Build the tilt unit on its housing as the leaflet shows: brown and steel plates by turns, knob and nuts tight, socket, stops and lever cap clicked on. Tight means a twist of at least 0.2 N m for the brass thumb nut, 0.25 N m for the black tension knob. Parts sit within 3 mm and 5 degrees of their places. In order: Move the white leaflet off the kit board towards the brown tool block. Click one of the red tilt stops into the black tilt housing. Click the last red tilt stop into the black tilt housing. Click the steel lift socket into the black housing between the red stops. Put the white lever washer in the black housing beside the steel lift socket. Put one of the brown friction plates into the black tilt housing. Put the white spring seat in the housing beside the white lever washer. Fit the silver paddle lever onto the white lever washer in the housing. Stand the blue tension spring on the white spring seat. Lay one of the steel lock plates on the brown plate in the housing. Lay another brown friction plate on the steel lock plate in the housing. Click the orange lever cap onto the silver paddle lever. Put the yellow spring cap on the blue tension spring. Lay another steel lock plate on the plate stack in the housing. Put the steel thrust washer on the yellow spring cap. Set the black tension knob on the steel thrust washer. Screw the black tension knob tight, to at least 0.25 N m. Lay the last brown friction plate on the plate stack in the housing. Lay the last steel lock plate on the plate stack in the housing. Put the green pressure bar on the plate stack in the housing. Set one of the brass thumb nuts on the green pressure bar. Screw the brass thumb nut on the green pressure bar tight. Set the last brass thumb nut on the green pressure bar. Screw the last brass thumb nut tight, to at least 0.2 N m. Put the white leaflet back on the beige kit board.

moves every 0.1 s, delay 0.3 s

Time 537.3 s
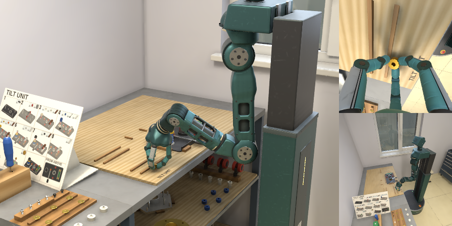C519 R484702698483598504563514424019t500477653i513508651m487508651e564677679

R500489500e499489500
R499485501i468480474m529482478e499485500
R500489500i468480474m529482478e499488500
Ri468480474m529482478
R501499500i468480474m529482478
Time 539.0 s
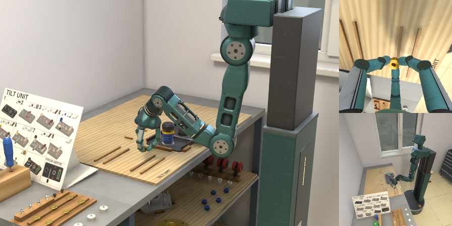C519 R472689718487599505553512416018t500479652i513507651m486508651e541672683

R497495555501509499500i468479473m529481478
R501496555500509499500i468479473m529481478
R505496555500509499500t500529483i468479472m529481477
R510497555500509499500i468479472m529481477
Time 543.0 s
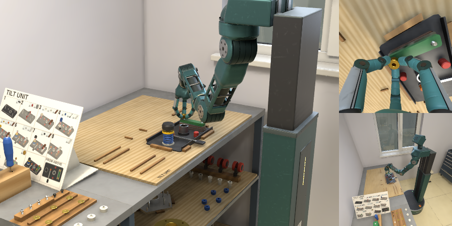C519 R515690808496599512498512401018t500479651i513507651m486508652e538658725

Rt500525486i472480476m523482483
Rt500528484i469479473m527481480
R500500499498507501500t500529483i468478471m528480478
R499501499496526502500i468478471m527480478
R499501499495542502500i468478471m527480478
R499500499494550502500i468478471m527480478
R500500499494551502500i469478471m527480478
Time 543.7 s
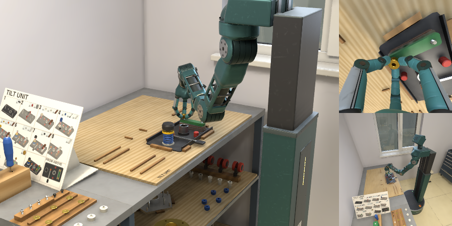C519 R515691808496599510483509402017t500480651i513507651m486508652e537656727

R500500499495551501500i469478471m527480478
R501500499495551500500i469478471m528480478
R501500499495550499500i469478471m528480478
R502500498495544499500i469478471m528480478
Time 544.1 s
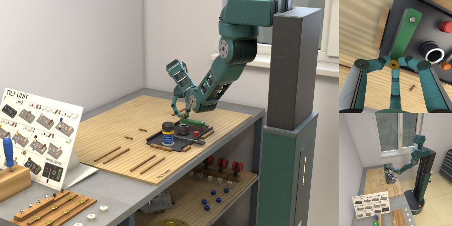C519 R514691808498600505422501437017t500480651i512507651m486508652e529647735

R503500497496526499500i468478471m528480478
Rt500528484i468478471m528480478
Ri468478471m528480478
Ri468478471m528480478
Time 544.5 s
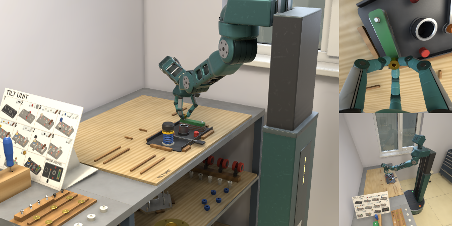C519 R514691808500600501401500489017t500480651i512507651m486508652e524632746

Rt500519490i478484483m520486487
Rt500505498i494496497m505496498
Rt500499500i501500500m499500500
R502501497t500499500
R502501498499495500500t500498500i501501499m500500499
R501501499500480500500t500497500i502501500m501500499
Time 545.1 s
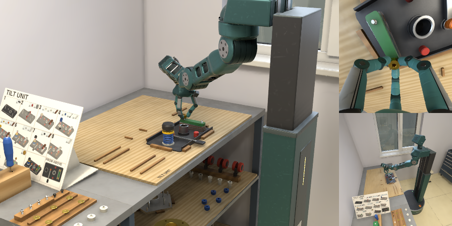C519 R514690808500600500400500490019t500479651i513508652m484509653e524631746

R501501500500466500500t500495500i507504500m496502499
R501501500500459500500t500496501i509505501m495503499
R500500501500458500500t500499501i506504501
R500500501501458500500t500500501
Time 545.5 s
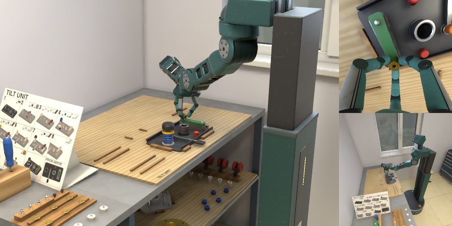C519 R514691808500600500404500472025t500476651i515509652m481511653e526638742

R500500501501458500500
R500501501500458500500m500500501
R500501501500458500500
R501500501500458500500
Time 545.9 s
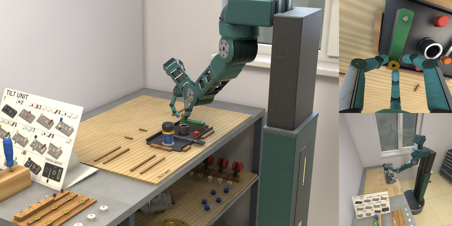C519 R514691808500600500437500422035t500474652i522513652m477513652e530648735

R501500500501463500500
R501500500501478501500
R500500500
hold
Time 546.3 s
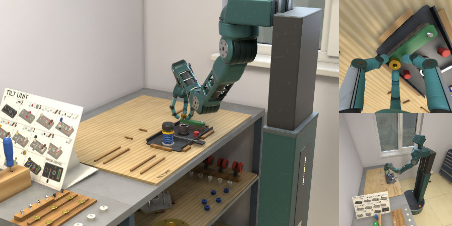C519 R514691808501600500493500400036t500474652i522513652m477513653e536652731

hold
R500500497
R502500494499501500500
R507500493
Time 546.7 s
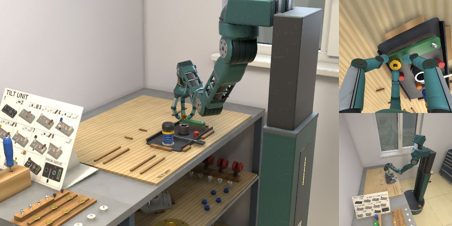C519 R514691808500600501506501400036t500474652i522513652m477513653e537653731

R512500493
R512500490
R509500486
R502500484t500503499
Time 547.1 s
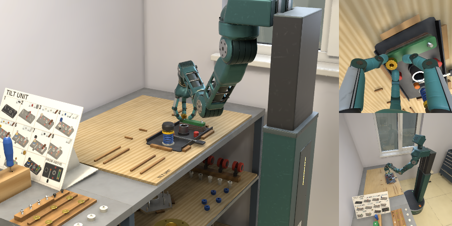C519 R518691806500600500505500400037t500472653i522513652m477513653e538655729

R496501483
R489501486t500505499
R483500491t500505499
R480500498t500502499
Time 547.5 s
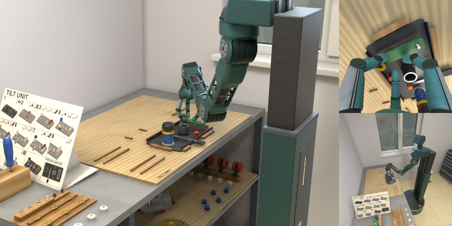C519 R519691800500600500504500400037t500471653i522513652m477513653e540658725

R481500505
R485501511t500495501
R490501515t500493502
R497501517t500491503
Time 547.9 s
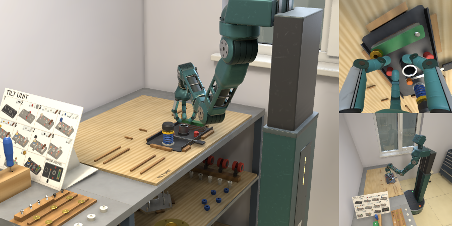C519 R513691798500600500505500400031t500480650i522513652m477513653e537658724

R504500518t500490503
R510500515t500492503
R515500510
R516500503
